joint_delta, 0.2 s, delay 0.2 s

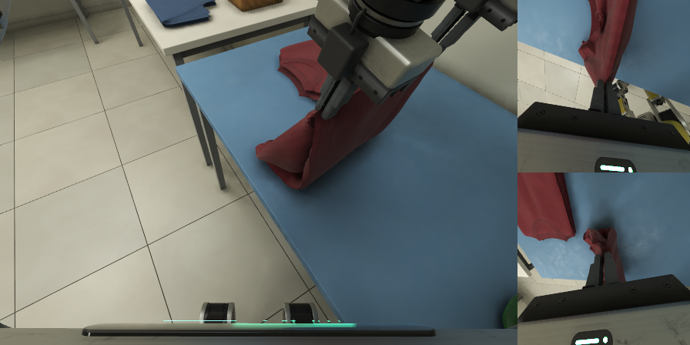R joints 117 56 -108 92 -75 82 88, 501 -291 1053, 18 13 -98, -80 -56 -22, 5. L joints 107 -6 -87 88 -82 99 39, 360 -92 1051, 18 12 -98, -80 -56 -21, 3. Torso joints 401. Base. Head 0 56. Camera 111 0 1262, 56 0 -83, 0 -100 0

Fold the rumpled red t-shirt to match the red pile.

R539456507449533526508495 L570525496474547513440497 B500500500
